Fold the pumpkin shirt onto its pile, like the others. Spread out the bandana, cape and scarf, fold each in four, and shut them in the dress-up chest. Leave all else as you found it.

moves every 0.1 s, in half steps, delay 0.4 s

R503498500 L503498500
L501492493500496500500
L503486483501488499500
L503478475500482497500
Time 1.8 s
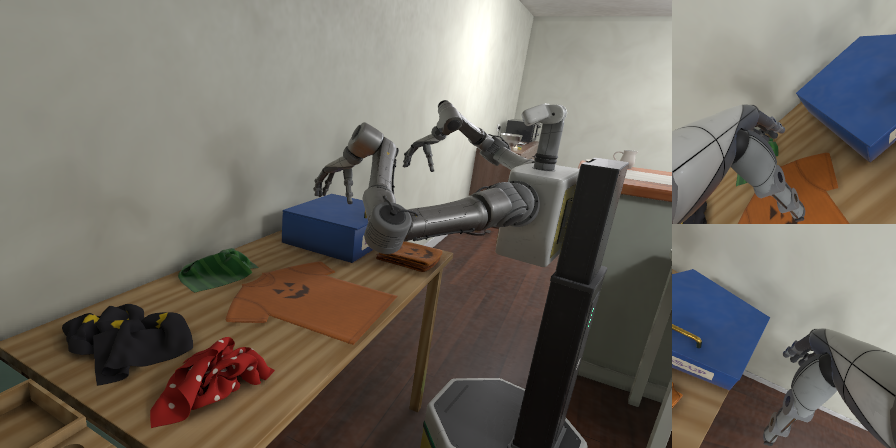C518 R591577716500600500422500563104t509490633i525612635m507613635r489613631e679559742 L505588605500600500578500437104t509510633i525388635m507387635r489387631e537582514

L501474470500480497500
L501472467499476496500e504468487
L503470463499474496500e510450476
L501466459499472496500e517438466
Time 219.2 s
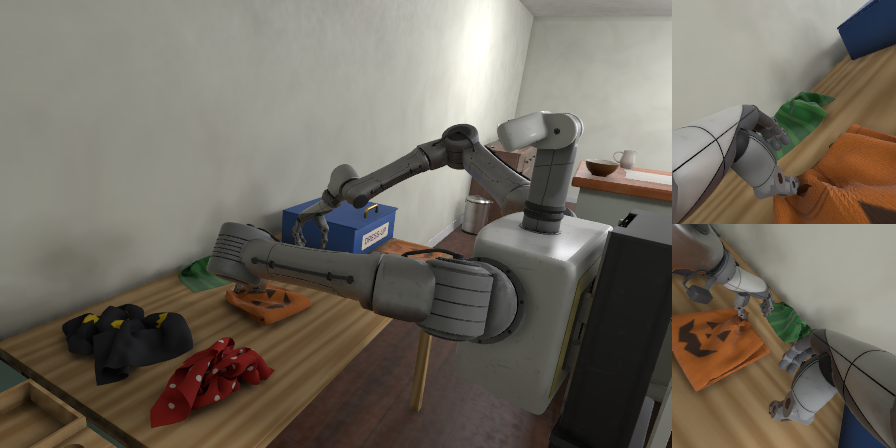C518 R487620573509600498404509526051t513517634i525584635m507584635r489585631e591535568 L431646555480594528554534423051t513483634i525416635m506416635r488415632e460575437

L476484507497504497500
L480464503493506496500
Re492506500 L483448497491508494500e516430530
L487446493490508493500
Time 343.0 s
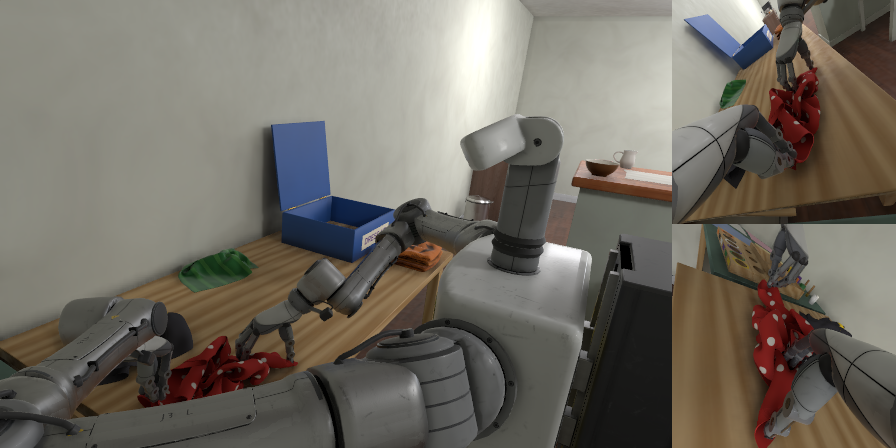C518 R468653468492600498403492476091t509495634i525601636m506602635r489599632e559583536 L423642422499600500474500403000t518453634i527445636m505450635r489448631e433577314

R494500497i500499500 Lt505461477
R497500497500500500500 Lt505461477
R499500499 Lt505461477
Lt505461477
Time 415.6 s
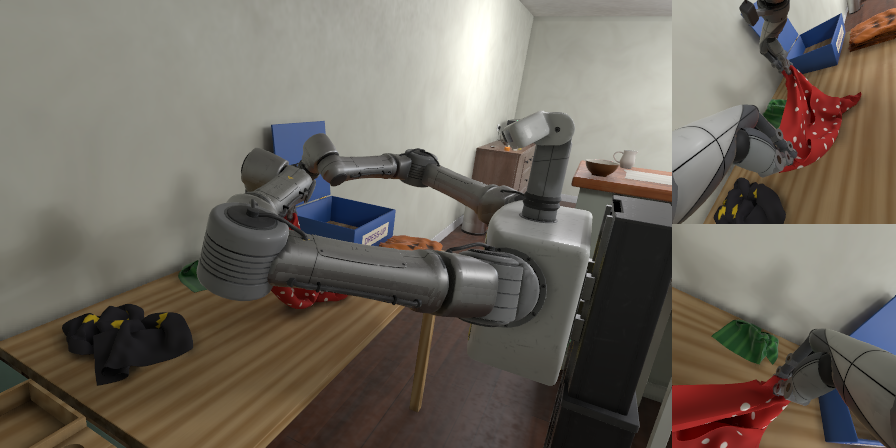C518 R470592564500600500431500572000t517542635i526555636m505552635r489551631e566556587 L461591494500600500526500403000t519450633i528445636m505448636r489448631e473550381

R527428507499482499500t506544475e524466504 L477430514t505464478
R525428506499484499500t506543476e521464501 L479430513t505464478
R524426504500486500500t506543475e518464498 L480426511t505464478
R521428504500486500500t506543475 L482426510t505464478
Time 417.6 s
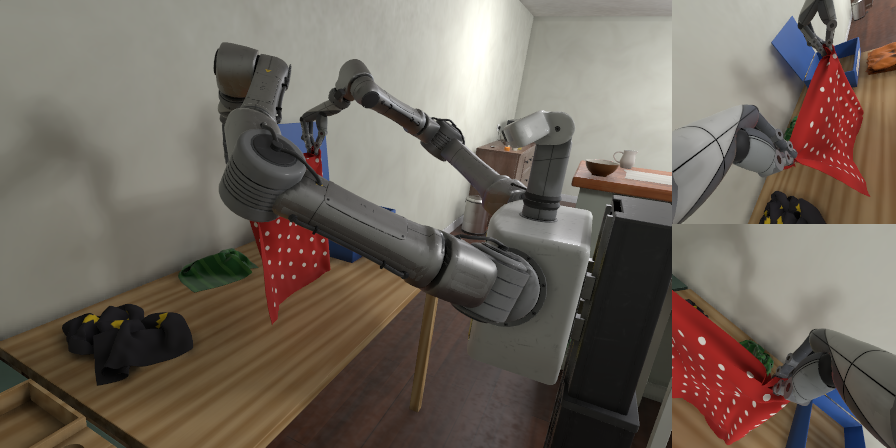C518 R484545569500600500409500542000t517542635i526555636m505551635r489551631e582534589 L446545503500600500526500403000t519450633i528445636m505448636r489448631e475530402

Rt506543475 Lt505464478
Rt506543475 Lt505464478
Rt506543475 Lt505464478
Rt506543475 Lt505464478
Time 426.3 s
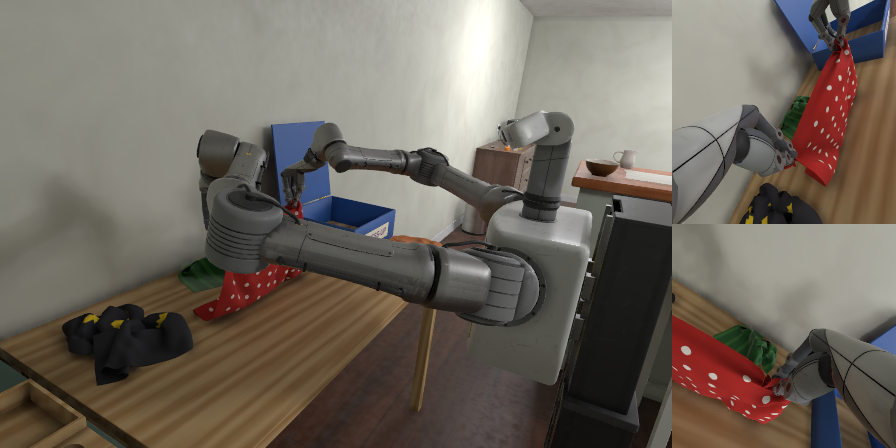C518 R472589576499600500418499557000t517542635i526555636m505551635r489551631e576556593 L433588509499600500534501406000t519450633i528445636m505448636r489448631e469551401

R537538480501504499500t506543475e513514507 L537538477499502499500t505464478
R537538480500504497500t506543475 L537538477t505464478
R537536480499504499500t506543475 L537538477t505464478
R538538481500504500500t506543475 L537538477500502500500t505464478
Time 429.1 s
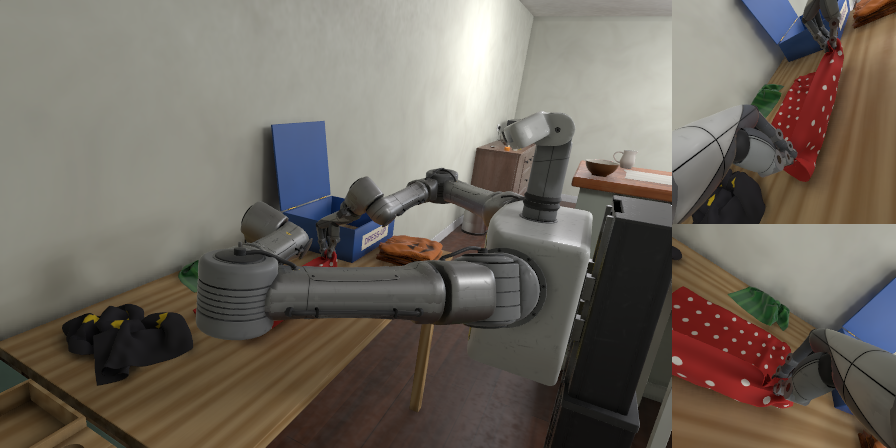C518 R500621560500600499425501567000t517542635i526555636m505551635r489551631e589572600 L461621492499600500530500404000t519450633i528445636m505448636r489448631e471564379

R535532481496496493500t506543475 L535532479494500497500t505464478
R535532481494494494500t506543475 L534532477496500499500t505464478
R535530481496494496500t506543475 L537532477496500499500t505464478
R537530480496492493500t506543475 L537530477494500497500t505464478
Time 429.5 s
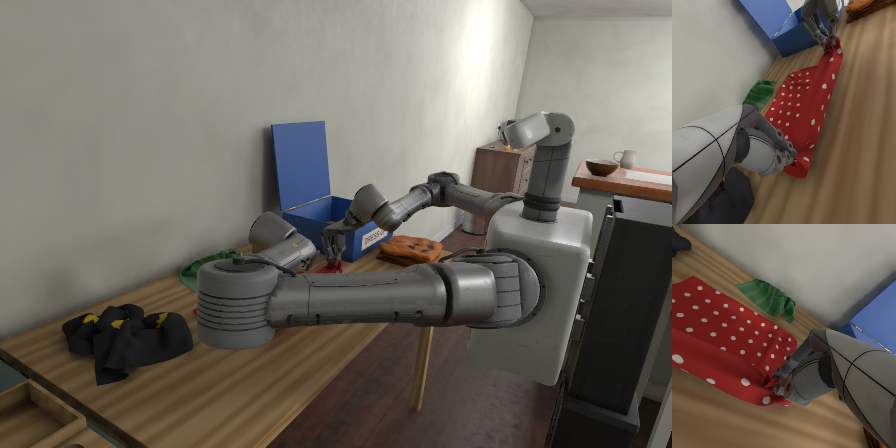C518 R506627557503600497424504565000t517543635i526555636m505551635r489551631e592575601 L466627489500600497530497405000t519450633i528445636m505448636r489448631e471567377

R537530480493488490500t506543475e514504503 L537528480492500497500t505464478
R537530480493484487500t506543475 L537530480489500497500t505464478
R537528480493482487500t506543476 L538530479489500497500t505464478
R538528479493482487500t506543476 L539530477489500497500t505464478
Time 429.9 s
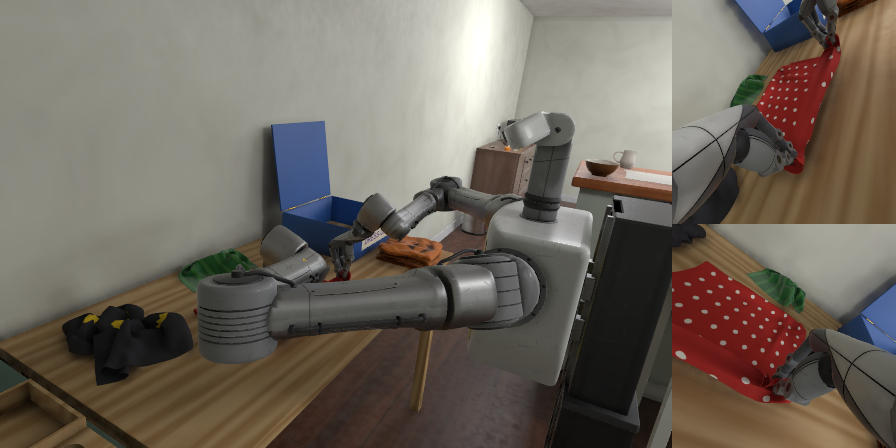C518 R513634553508600494422510561000t517543635i526555636m505551635r489551631e595578601 L474634485502600494529494405000t519450633i528445636m505447636r489448631e472571375

R539526477493482487500t506543476 L539526477489500497500t505464478
R541524479493482487500t506543476 L541522476489498497500t505464478
R541518479493482487500t506543476 L541518476489498497500t505464478
R541514476493482487500t506543476 L542514477487500496500t505465478
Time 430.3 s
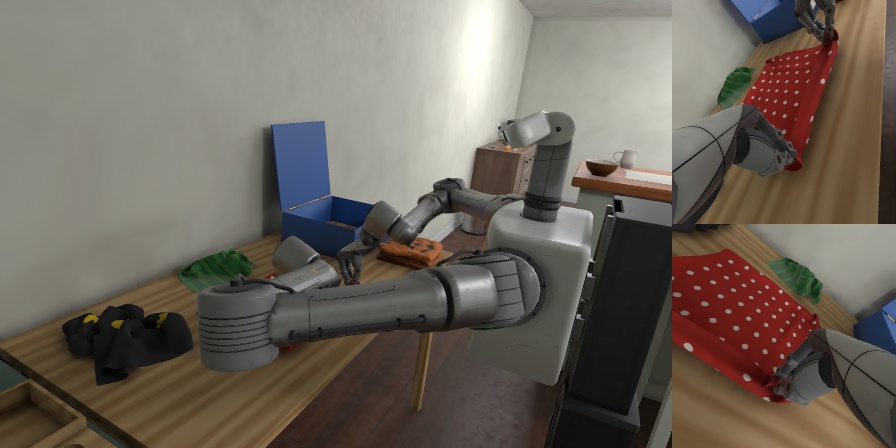C518 R520640549516598491417519553000t517543635i526555636m505551635r489551631e598580602 L481640480504599488529487405000t519449633i528445636m505447636r489448631e472574375

R542512474493482484500t506543476 L542512477486500494500t505465478
R538508479494484486500t506543476 L537508477487500496500t505465478
R528504483496488490500t506543476 L530506484489500497500t505465478
R521502484497490492500t506542476e507560493 L527504493490502499500t505465478e507588510
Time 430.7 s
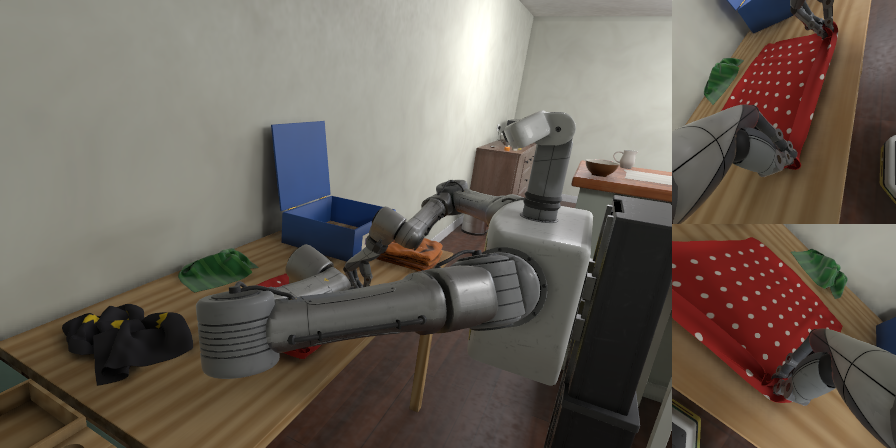C518 R529645544526596489413528540000t517543634i526556636m505551635r489551631e601581603 L490645476506598481529480407000t519449633i528445636m505447637r489448631e472577376

R520502483499488493500t506542476e514636477 L525502497492504500500t505465478e537696511
R520502483499488493500t506542476e517694452 L525500497493504501500t505465478e572758529
R521500493499494493500t506542476e517682438 L515500482493498499500t505465478e608756548
R517502500t506542476e510608456 L507502479493494496500t505465478e585666539
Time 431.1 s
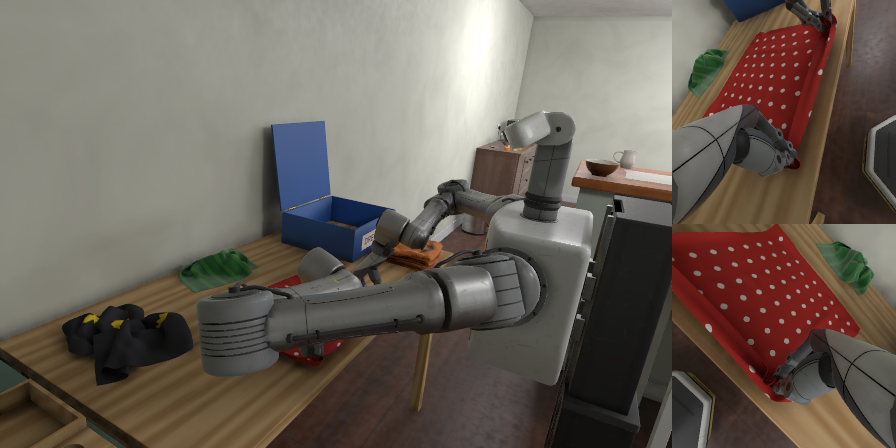C518 R536647539535593488412537530000t517543635i526556636m505551635r489551631e602581603 L497647471509596473528471408000t519449633i528445636m505447637r489448631e471578378

Rt506542476e500536483 Lt505465478
R501498499501500499500t506542476 L500500497t505465478
Rt506542476 L500500497497500503500t505465478
R501498501t506542476 Lt505465478
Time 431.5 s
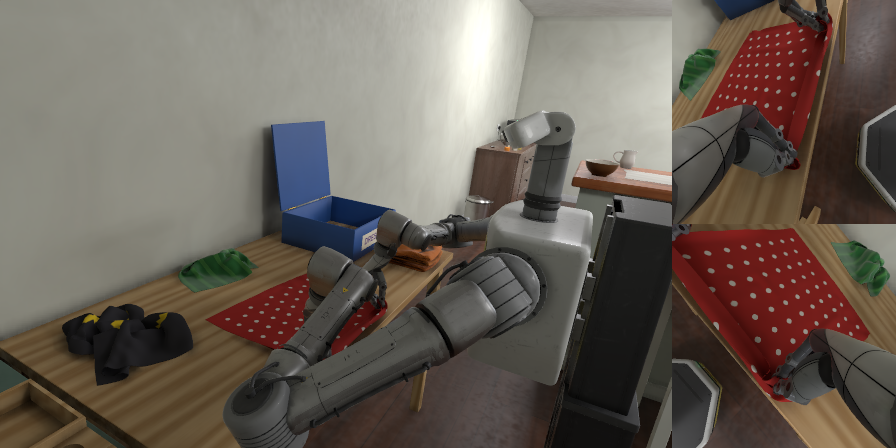C518 R540647537540591489412542523000t517543634i526556636m505551635r489551631e606613595 L502647470509595469526468409000t519449633i528445636m505447637r489448631e485623383

Rt506542476 Lt505465478
R501498499500500500500t506542476 L501498499t505465478
Rt506542476 Lt505465478
Rt506542476 Lt505465478
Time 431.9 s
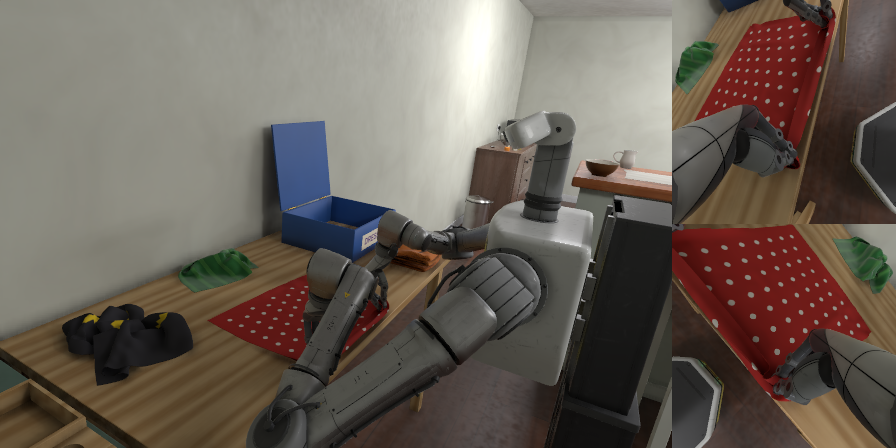C518 R541648537541590488413543524000t517543634i526556636m505551635r489551631e606618593 L502647469511594467528466410000t519449633i528445636m505447637r489448631e489631385

Rt506542476 Lt505465478
Rt506542476 Lt504465479i490525487
Rt504535481i494479490m501494495r500505501 L500500497500500500500t503472484i492521490m500510493r500496501
R503500503t500509494i498500498m502512500r500517502 Lt499497496i497503497m501491499r499483502
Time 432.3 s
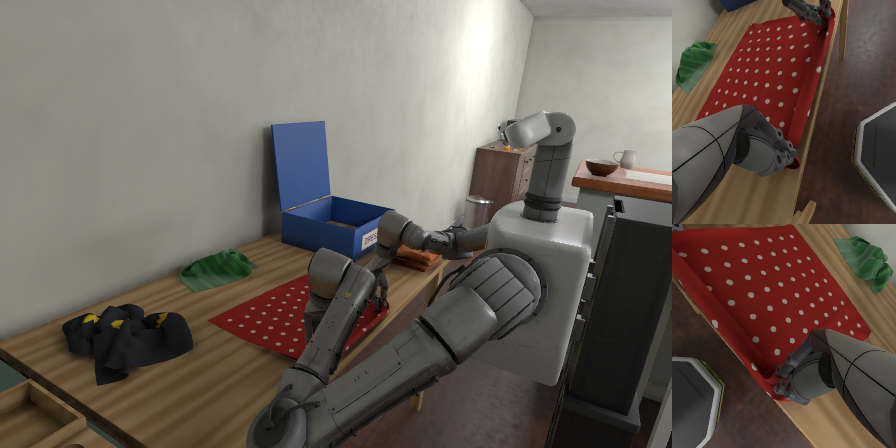C518 R541648536541590488413543524000t517543634i526556636m505551635r489551631e606618593 L502647469510594467528466410000t519449633i528445636m505447637r489448631e489631385

R503500503503498500500t496480500i500523500m501529501r500527501 L499500499t495527502i499480500m501471501r500471502
R503500500t495468501i500526500m500532502r500527500 L500500500t494534502i499472500m501473499r500473499
R501500499t494467502i499523499m499524500 L501502499t494535502i499474500m500481498
R500502497t498484499i499513498r500511499e500510494 L503502500501500501500t497517499i498484499m500489498r500490498
Rt500497499i499506499e500512494 L503502500t499506499m500494499e508510503
R503502497t500501500i500503500 L503502500i499497500m500497500r500497500e510514504
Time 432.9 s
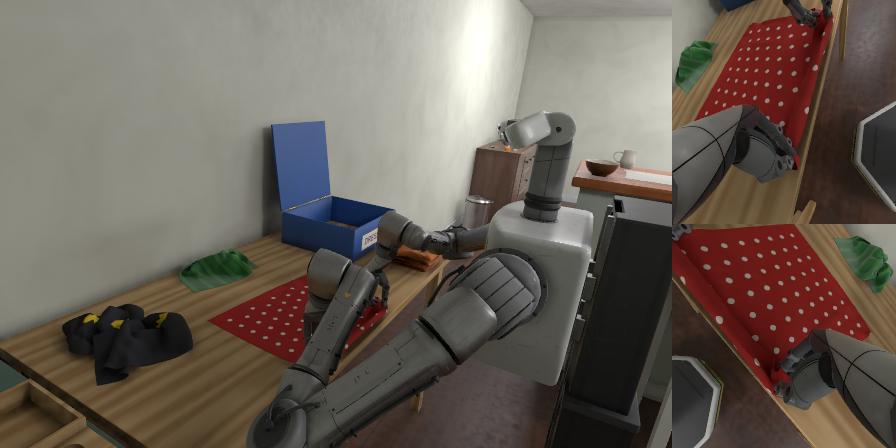C518 R541648537541590489413543523017t516537633i526568636m507571636r488572632e606618593 L502648469510594467528465410014t517462633i527435636m506428637r488426634e489631385

R503502497 Le508514503
R503502497m500499500 L501502499t500499500
L501502499501500501500
R500500497
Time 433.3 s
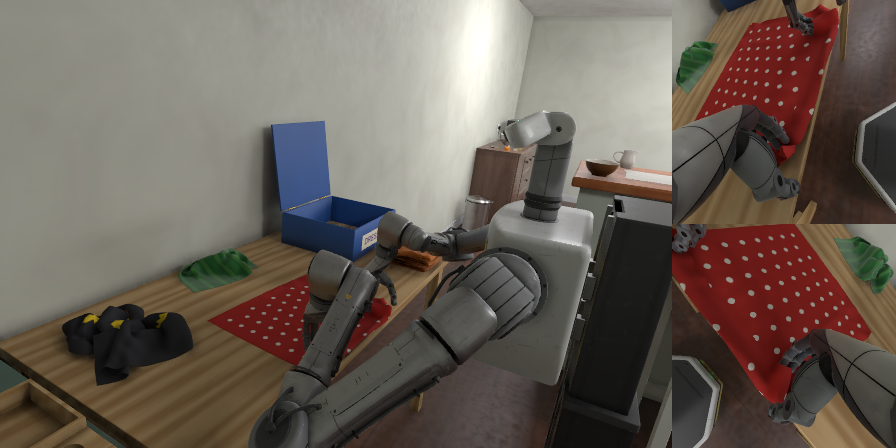C518 R541648537541591489413542523058t513514634i525587635m506588635r488587631e606619592 L502648469510594468528466410057t513486634i525413635m506413635r489412631e490632385

R500500497 L501500499
Le503506503
hold
hold
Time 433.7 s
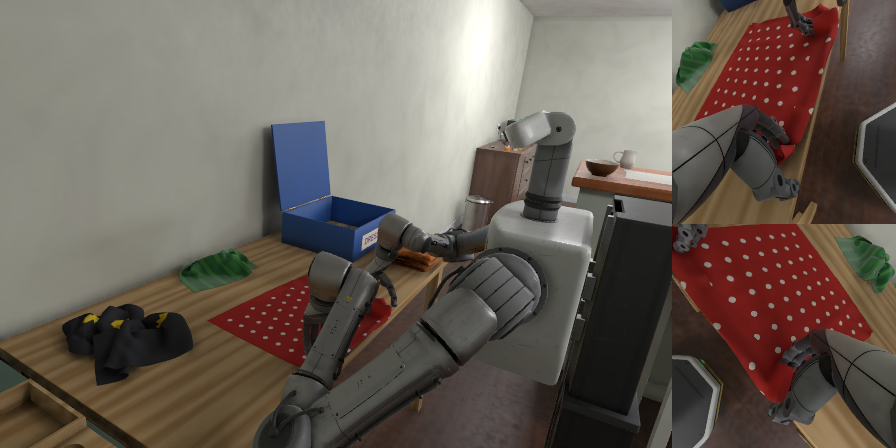C518 R541649536541590489413543523057t513514634i525588635m506587635r488588631e607620592 L502649469510594468528467410057t513486634i525413635m506412635r489412631e492634385

R501496499m500501500r500501500 L503496500t500501500
R497488503t499496500i500503500m500504500r500504500 L499488501497500500500t499504500i500496500m500496500r500496500e486484509
R492476506500500497500t499495500i500505500m500505500r500505500e485470513 L492478506494500497500t499505500i500495500m500495500r500495500e470466513
R486466511497500494500i500504500e476444524 L484466510492500497500e455446520
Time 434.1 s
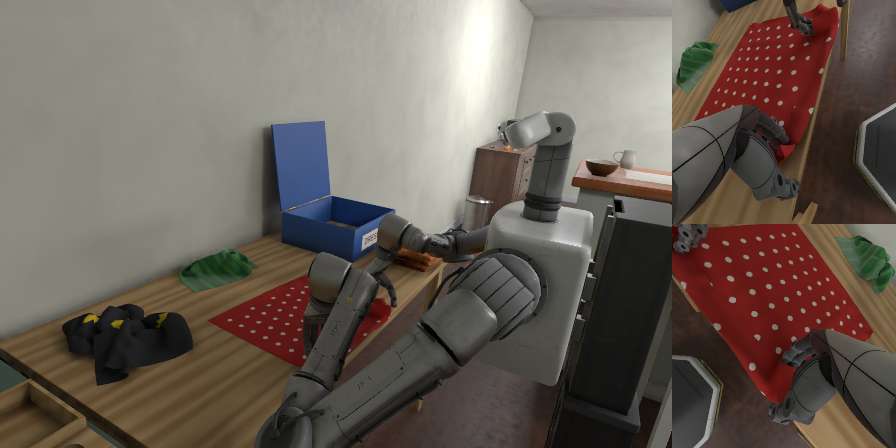C518 R541649536541590489413543523057t513514634i525588635m506587635r488588631e606620592 L502649469510594468528467410057t513485634i525413635m506412635r489412631e492635385

R482458516497500494500e475428528 L480458511490500496500e446430520
R477450520499500499500e480416531 L475452514494496497500e446416512
R477446523501500504500e487410530 L469446514500490500500e450408499
R476446527501500507500e496428521 L468446513504486501500e459408490
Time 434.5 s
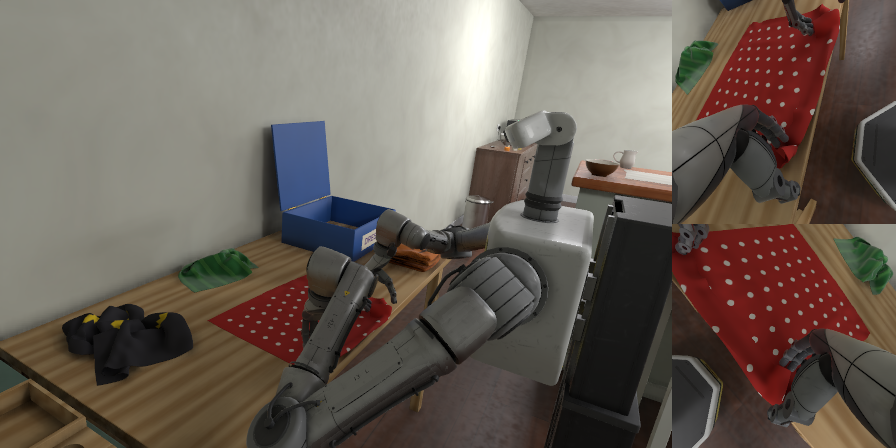C518 R540646537542590489413544523065t512511634i525591635m506591635r488592631e605617593 L501646470510593466527464411064t512489634i525409636m506408635r489408631e489631387

R475446528503500508500 L466448514507486501500e470424493
R475448531501500510500 L463448517508486503500e475424492
R475450534501500510500 L462450519508484503500e480436497
R473452535503500508500 L462452519507484504500
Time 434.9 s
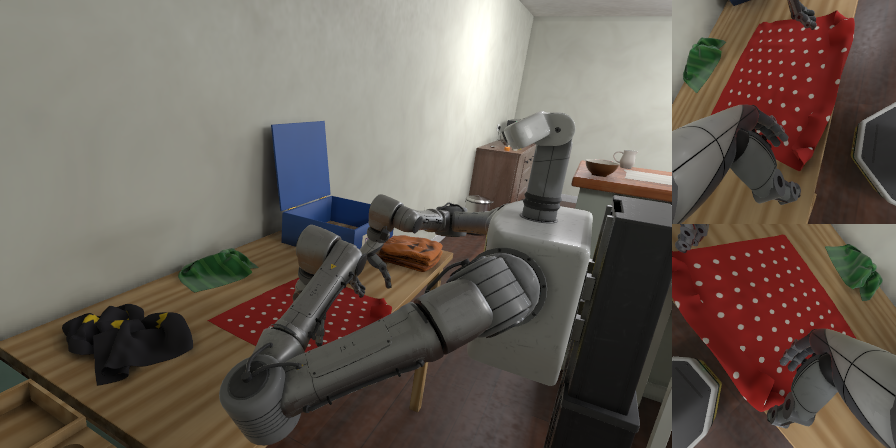C518 R535636542543590489413544523066t512510634i525592635m506592635r488593631e601600599 L495636473513592463531461413066t512490634i525408635m506408635r489407631e478614389

R473454535503500508500 L463454517506486503500
R473454535504502510500 L462454519507484504500
R472456537503502511500 L462456521509482506500
R472458537503502511500 L462458521509482506500
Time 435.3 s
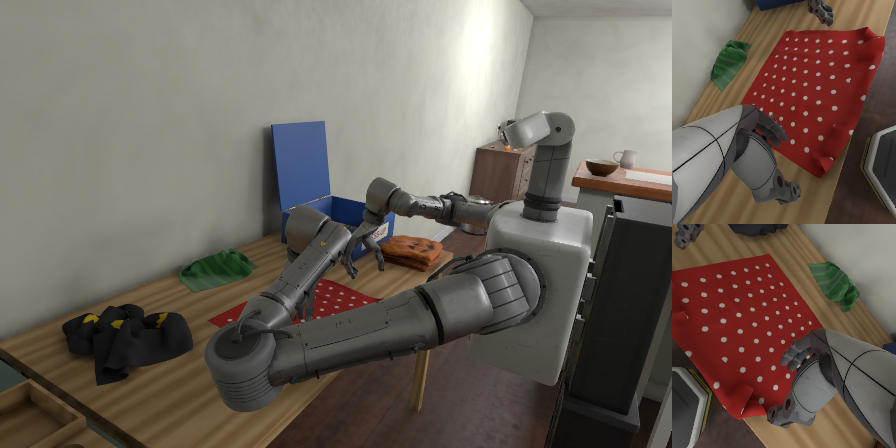C518 R529626549537593491410538523067t512510634i525592635m506592635r488593631e602592601 L487626477515594469541466416066t512490634i525408635m506408635r489407631e472598388

R473458538504504513500 L462460521509482506500
R473460541504504513500 L462460524507482507500
R473462541504504513500 L462462524507482507500
R475464540503504511500 L465466524507484507500
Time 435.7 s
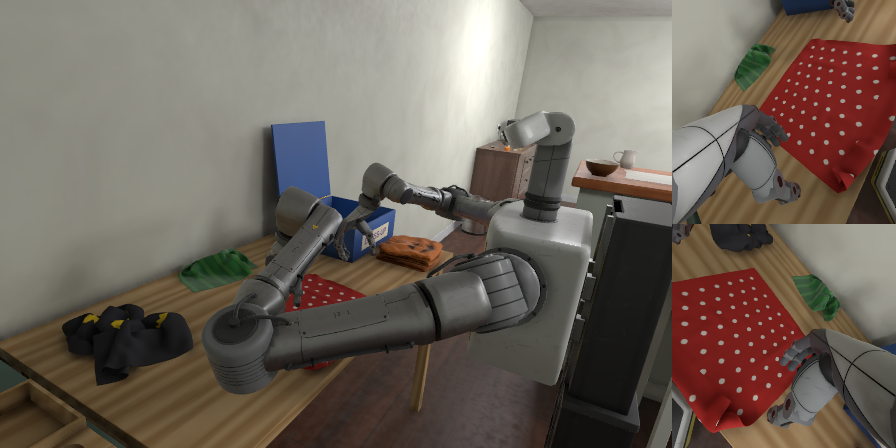C518 R522617557530595492408531525067t512510634i525592635m506592635r488593631e602586602 L479617481515596476552471420066t512490634i525408635m506408635r489407631e470593390

R478468534504504510500 L469470520509486506500
R482476527503502508500 L476476516506488506500
R486482520501502507500 L482482510504490504500
R494490511 L490490507
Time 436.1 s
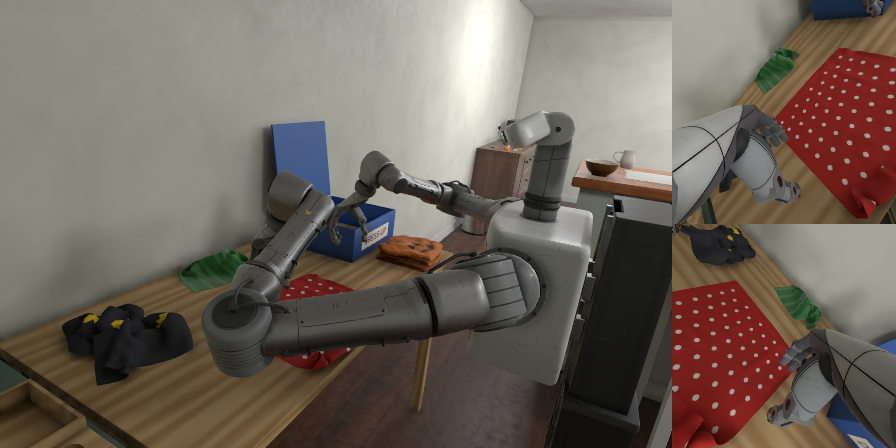C518 R516609566522597494407523528067t512509634i525592635m506592635r488593631e603583603 L470609487514597483563477426066t512490634i525408635m506408635r489407631e469589394

hold
R501498499501500501500
hold
hold
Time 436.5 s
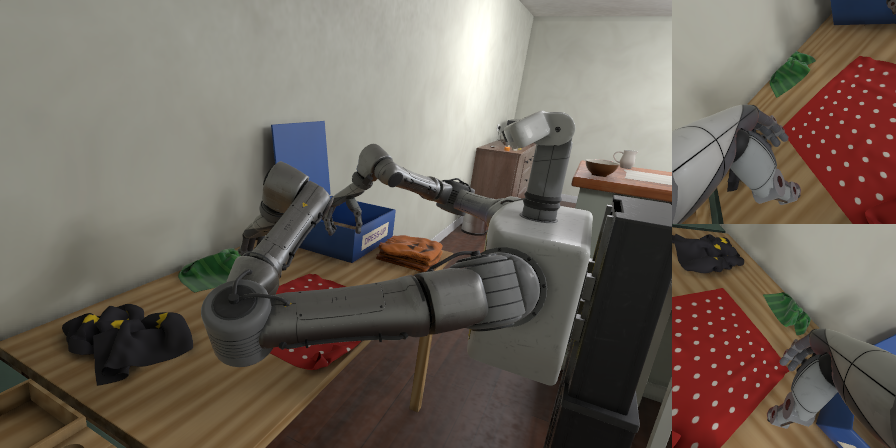C518 R511605571517598494406518530067t512510634i525592635m506592635r488593631e603581603 L465605490513598487569482430066t512490634i525408635m506408635r489407631e468587397

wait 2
B497497500
B487490500
B475480499
B466473499
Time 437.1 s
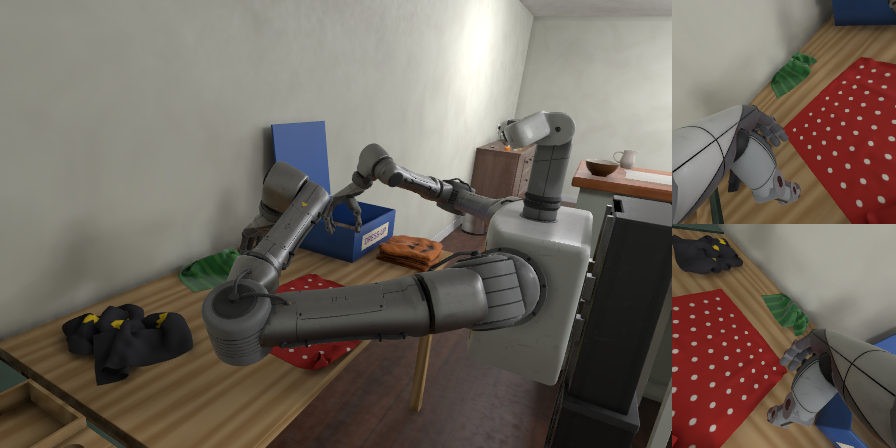C518 R511604571516599495406517530067t512510634i525592635m506592635r488593631e603581603 L465605491512598487569482430066t512490634i525408635m506408635r489407631e468587398

B465472499
B471477499
L493504499 B483487499
hold
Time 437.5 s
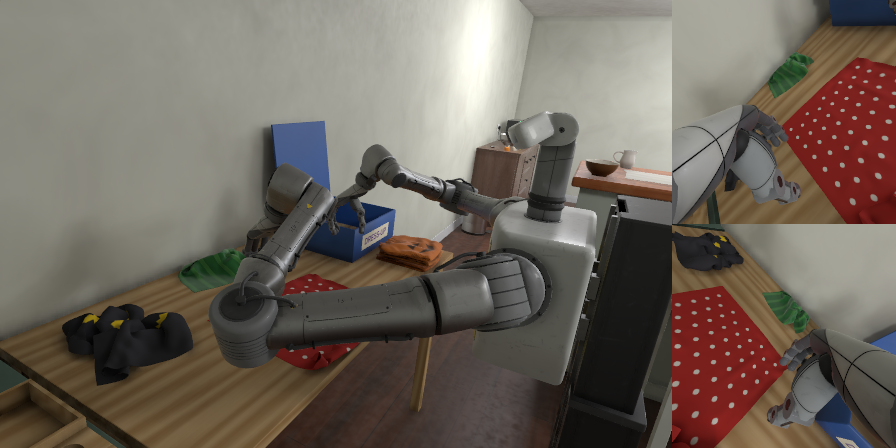C518 R517605572517598495406517530067t512510634i525592635m506592635r488593631e610581604 L470606491513598488569482430066t512490634i525408635m506408635r489407631e475587399

hold
hold
hold
hold
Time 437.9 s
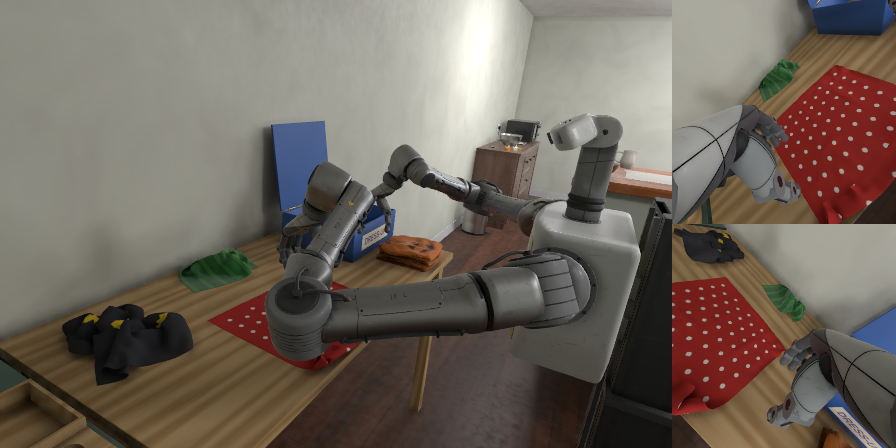C518 R535604576515599495406516530067t512509634i525592635m506592635r488593631e625581606 L488604495512598487569483430066t512490634i525408635m506408635r489407631e489587402

hold
hold
hold
hold
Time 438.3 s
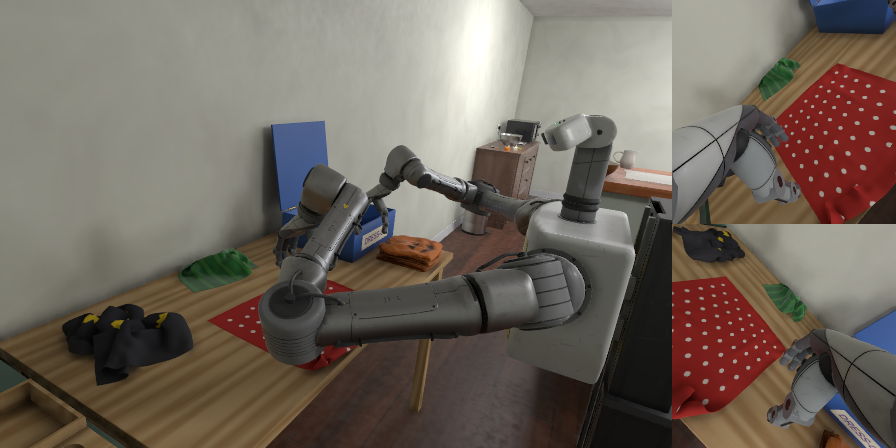C518 R533605575516599495406517530067t512509634i525592635m506592635r488593631e625581606 L486605494513598487569482430066t512490634i525408635m506408635r489407631e489587402

hold
R493502501501502501500 L492500503501498501500
R483506506501504501500 L475506509
R470512510500506503500 L460512514501496501500
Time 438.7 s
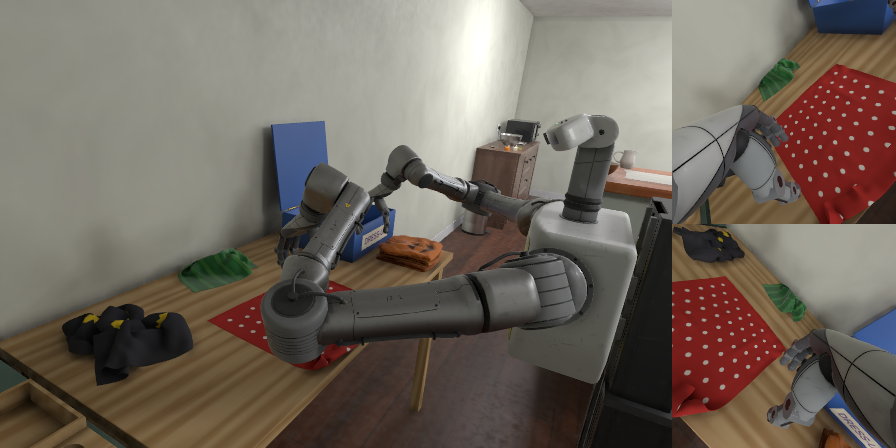C518 R533605575516599495406517530067t512509634i525592635m506592635r488593631e625581606 L486605495512598487569482430066t512490634i525408635m506408635r489407631e489587402

R463514511501506504500 L453516519503494503500
R459520513501508504500 L449518520504494504500
R456522513501510504500 L444522520506492506500
R456528513503510506500 L444526520504492507500
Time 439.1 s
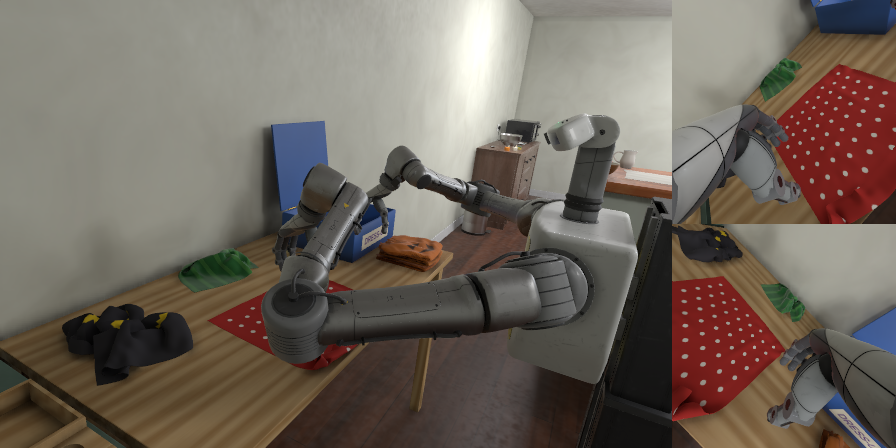C518 R531605576515599495407516532067t512509634i525592635m506592635r488593631e624582606 L484605495512598488570483431066t512490634i525408635m506408635r489407631e489587402

R458530512503510506500 L444530520503492506500
R458532512503510506500 L446532517504492504500
R458532512503510506500 L449534517506492506500
R459534510503510506500 L451534516504492507500
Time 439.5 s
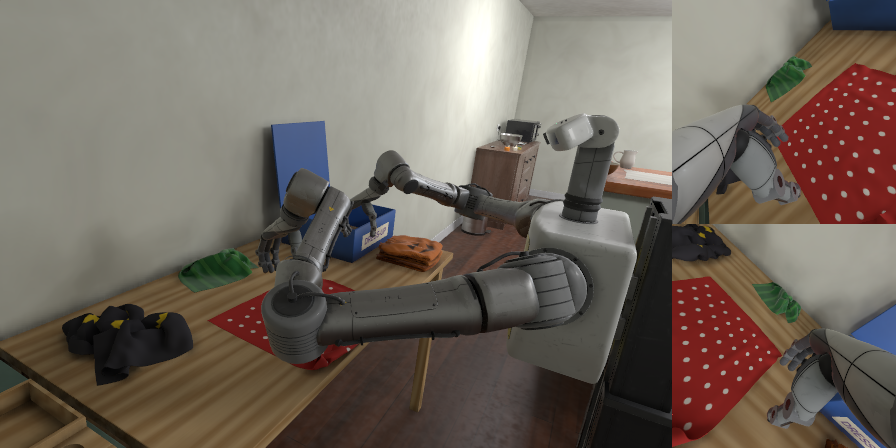C518 R523609579513599494408514537067t512509634i525592635m506592635r488593631e618585604 L473609500511599490573485433066t512490634i525408635m506408635r489407631e489589405

R462538510503510506500 L452536514504492507500
R463540509504510507500 L455540514506492506500
R463544509506510506500 L456544513506492506500
R462548507506510506500 L458548512504492507500
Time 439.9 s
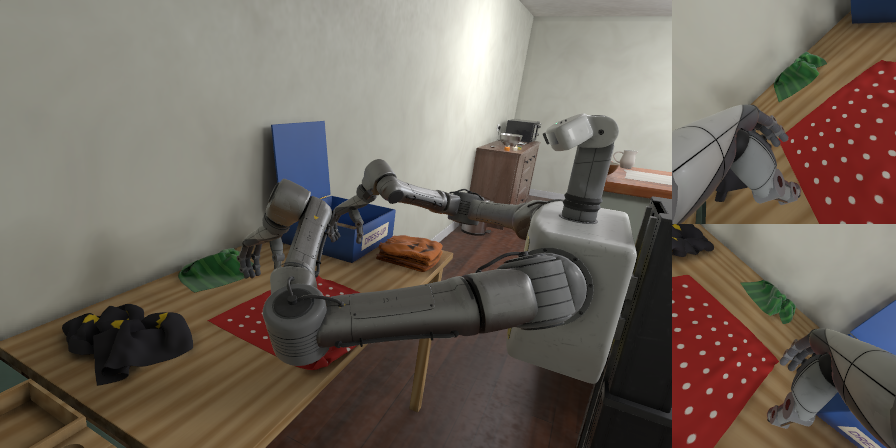C518 R513616582510599495411511544067t512509634i525592635m506592635r488593631e612590601 L461616504509599493577489437066t512490634i525408635m506407635r489407631e490592408

R463552506504510507500 L459550510504492507500
R467550504503510506500 L463550509504492507500
R475546503503508506500 L469546509504494507500
R479536502503506506500 L477538506503496506500
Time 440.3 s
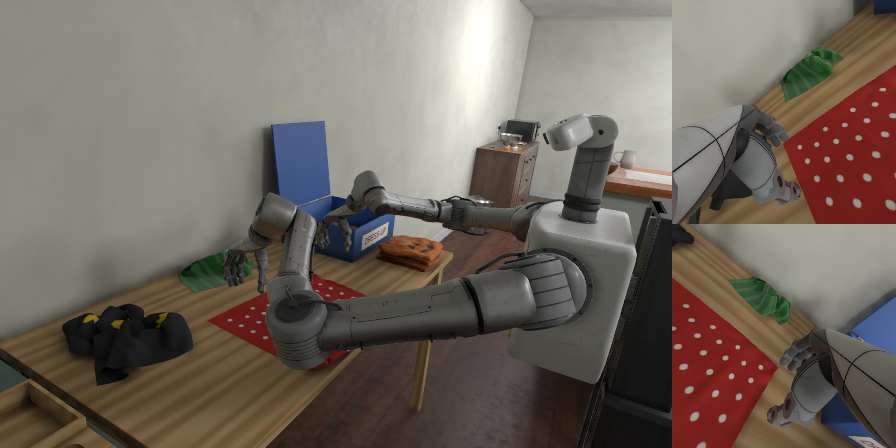C518 R504625584506600497414507551067t512509634i525592635m506592635r488593631e607595598 L451625508506600496581493442066t512490634i525408635m506407635r489407631e491597411

R484528501501506504500 L484528504503496503500
R493514499 L493516501
hold
R501498499501500501500
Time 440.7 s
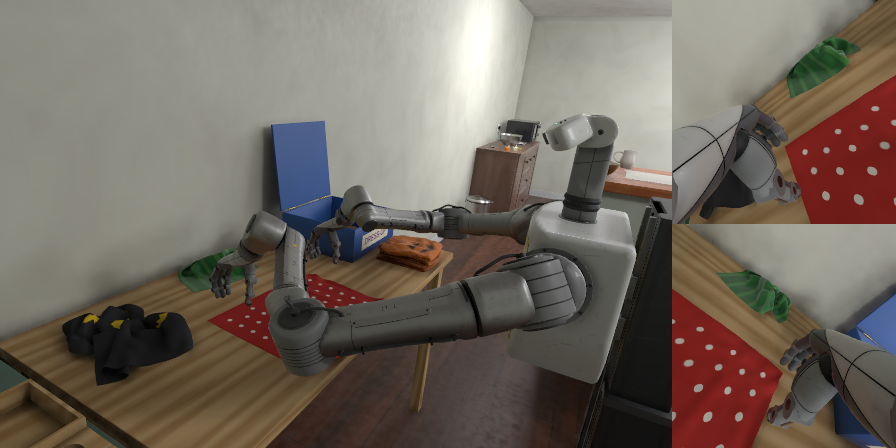C518 R497636586503600498417503556067t512509634i525592635m506592635r488593631e602602594 L442635510502600498584497446066t512490634i525408635m506407635r489407631e493602414

hold
hold
R501504501 L499504501
R501510504500502500500 L497510503
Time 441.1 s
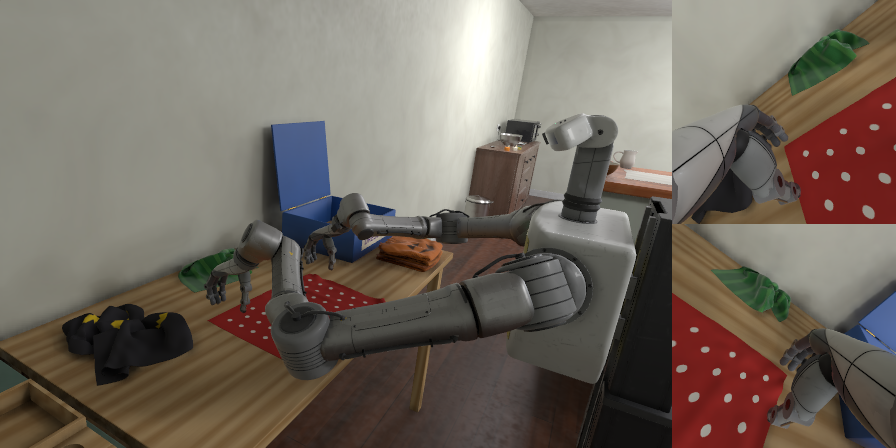C518 R494640586501600499419502559067t512509634i525592635m506592635r488593631e601604592 L440640511501600499585499447066t512490634i525408635m506407635r489407631e493604415

R500518506 L497518506501502501500
R499524507500502500500e494506494 L497524506e503506508
R499528504500504500500e494508494 L496528504
R499530504500504500500 L496530504500502503500
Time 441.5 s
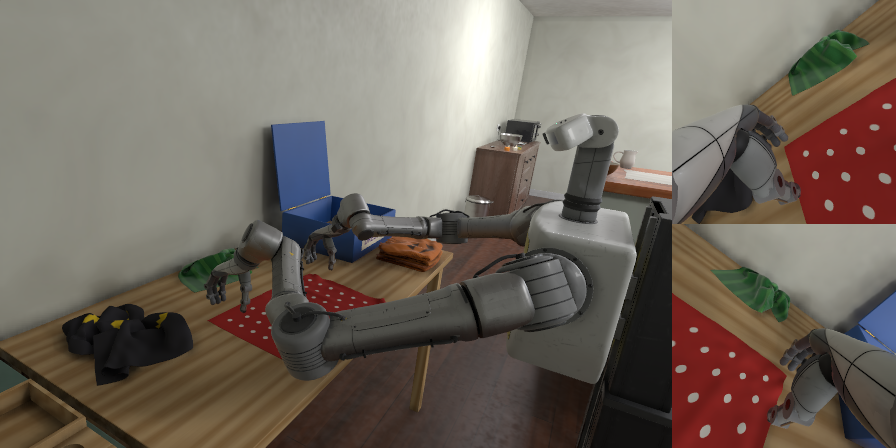C518 R494640586501600499419501559067t512509634i525592635m506592635r488593631e601604592 L440640511501600499585499447066t512490634i525408635m506407635r489407631e494604415

R501532501 L499530501
R501526501 L500528500
R501520499 L501522499
R501516499 L501516499
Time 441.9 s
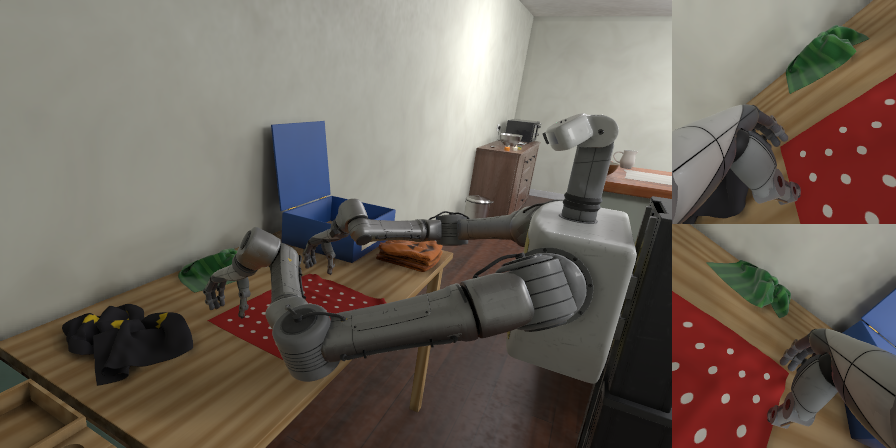C518 R494645588501600499420501560067t512509634i525592635m506592635r488593631e601606592 L438645512500600500584499446066t512490634i525408635m506407635r489407631e494606416

L501508499
hold
hold
hold
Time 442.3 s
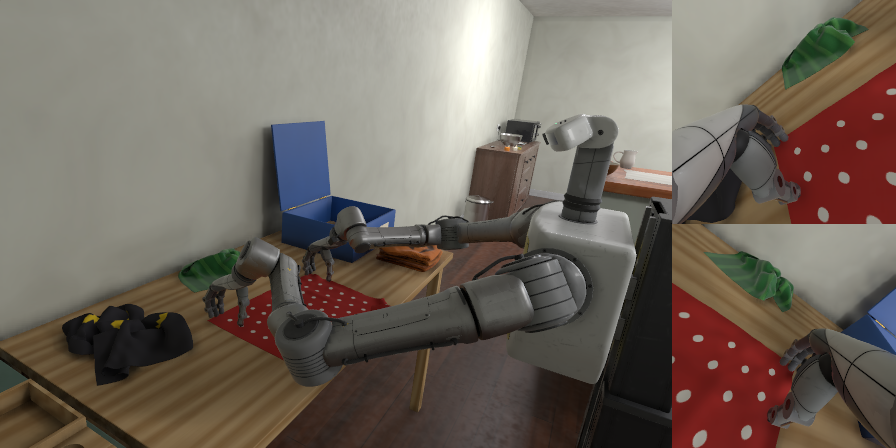C518 R494651588501600499421502561067t512509634i525592635m506592635r488593631e601609591 L438651513500600500584500446066t512490634i525408635m506407635r489407631e495609417

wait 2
R503500500 L503500500
L503502500
R501502499 L501504499
L501504499
L501504499
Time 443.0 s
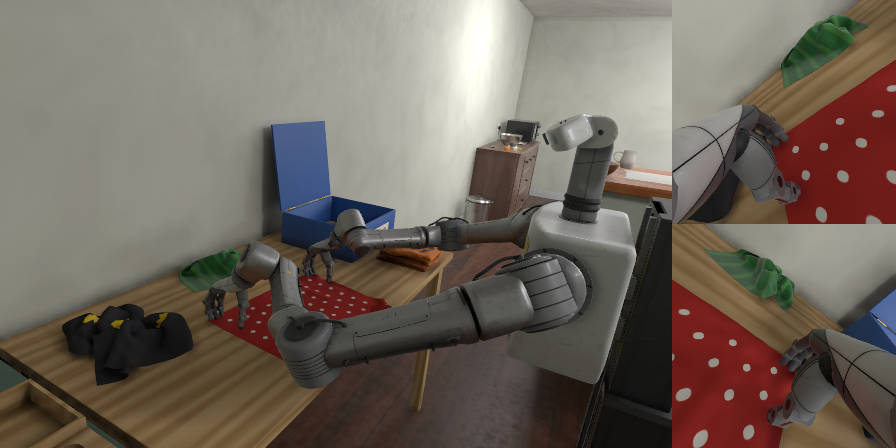C518 R494653588501600499421501561067t512509634i525592635m506592635r488593631e601610590 L438653513499600500584500446066t512490634i525408635m506407635r489407631e496609417

R501500499 L501504499
L501506499
R501502499
hold
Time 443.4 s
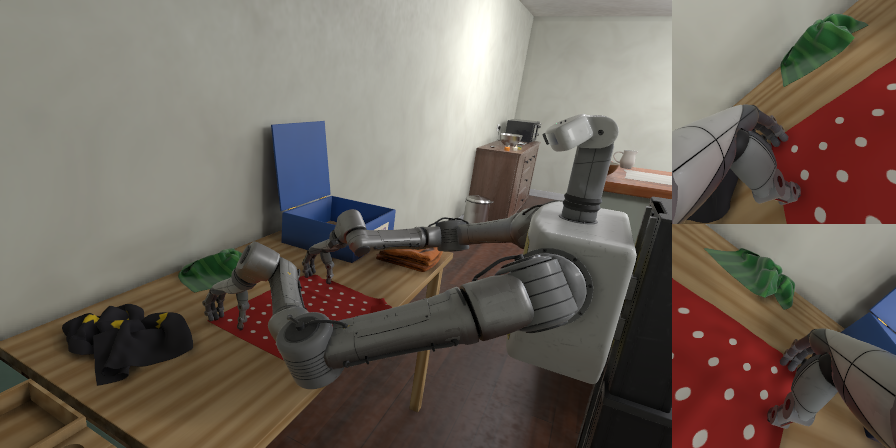C518 R494653588501600499421501561067t512509634i525592635m506592635r488593631e601610590 L438654513499600500584500446066t512490634i525408635m506407635r489407631e496610417

hold
Lm500499501
Li501499500
R501498499500502500500t500502500i500498500m501499501r500498500 Lt501497501i500501500m500501501r500502500
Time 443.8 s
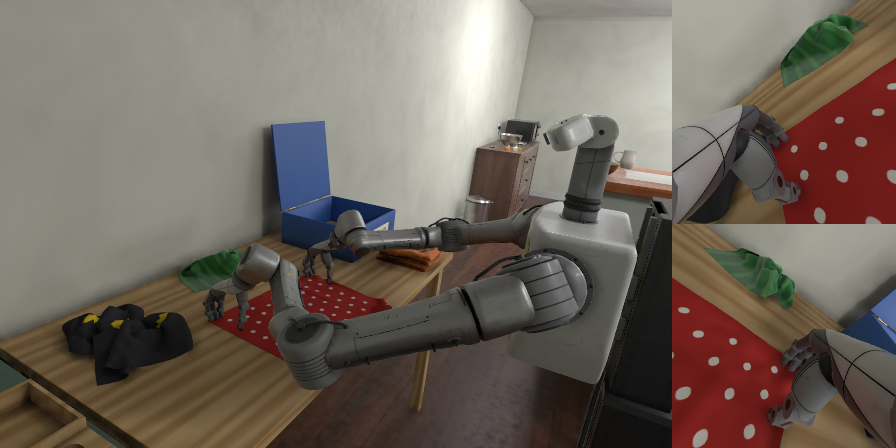C518 R494654588501600499421501561067t512509634i525592635m506592635r488593631e601610590 L438654513499600500584501446066t512491634i525408635m506408635r489407631e496610417

R503498497t501505500i500495500m500495500r500495500 L506506497t501493500i500505500m500505500r500505500
R504500496t501508500i500491500m500492500r500492500 L507506496t502490500i500509500m500508500r500508500
R507500496t502510500i500490500m500489500r500490500 L508506494t502489500i500511500m500511500r500510500
R507498496t502510500i500489500m500489500r500489500 L507506493t502489500i500512500m500511500r500511500
R507498496t501509500i500495500m500495500r500495500 L507506493t500494500i500504500m500501500r500505500
R506500494t500503500i500495500m500496500r500495500 L506506494t502477495i499512497m500506498r500504500
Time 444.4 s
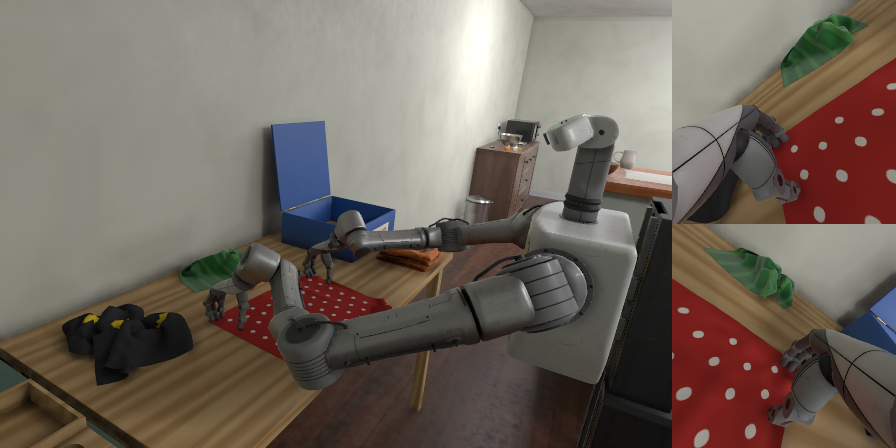C518 R494654588501600499421501562061t512513634i525589635m506589635r488589631e601610590 L438654513499600500584501446061t512488634i525411635m506410635r489411631e496610417

R506498494t500503500m500497500 L508506494t504462487i498521494m500511496r500504500
R506498494t501513497i499491498m500495499r500494500 L508506494t504461484i498524493m500514496r500505500
R507500496t502527492i499484496m500491498r500494500 L507502493t501479491i499515496m500510498r500506500
R507498496t502526492i499484496m500491498r500494500 L506500494t499494499i500508499m500505501r500507500
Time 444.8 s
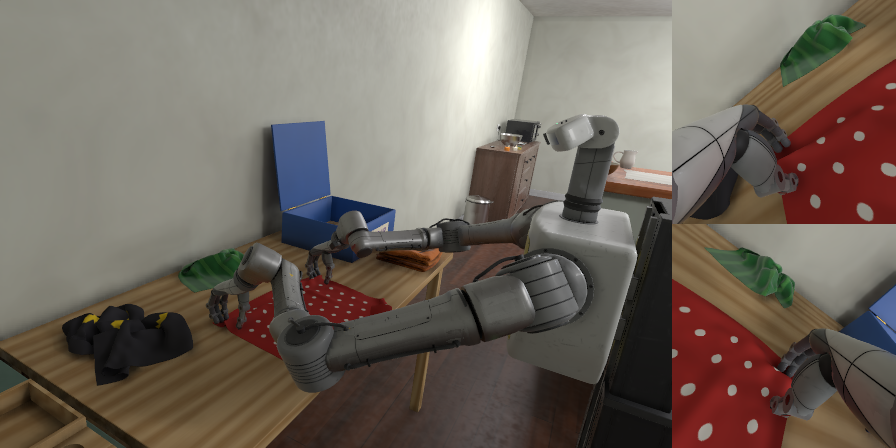C518 R495654587501600499421501562038t514524634i525578635m506579635r488579631e602611590 L439654512499600500584501446041t514477634i525420635m506420635r489421631e496611416

R506498497t498489503i501507502m500503501r500503500 L506500494t498500502i500505500m500502502r500506500
R504498496t496476506i501514504 L507502496t497505504i500503501m500501502r500506500
Rt496477505i501514503r500505500 Lt497508504i500501501r500505500
Rt499493501i500505501 Lt498508503r500505500
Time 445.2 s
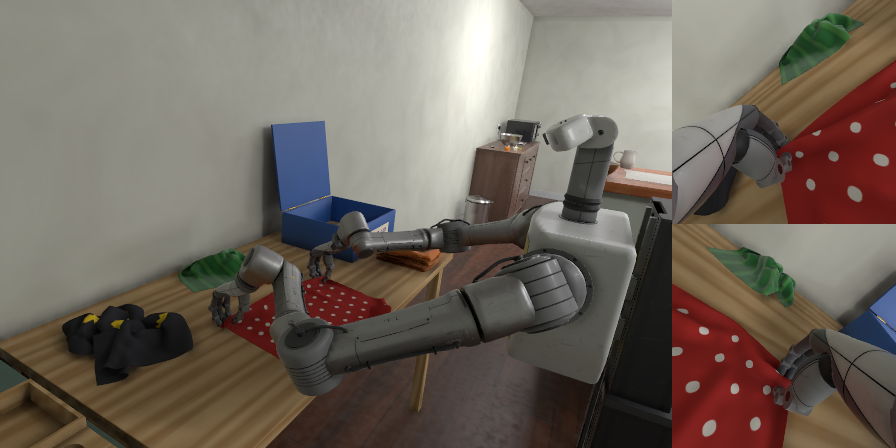C518 R496654586501600499421501562010t518542630i524565633m506571634r488572631e603611591 L440655511499600500584501446000t519450627i524435632m507433632r489428631e496611415

Ri500502500 L503504497t498506502
Rt500502500 Lt499505502i501499501m500500501r500502500
R501498499 L501498499500500500500i501498501
Rt500501500 Lr500501500
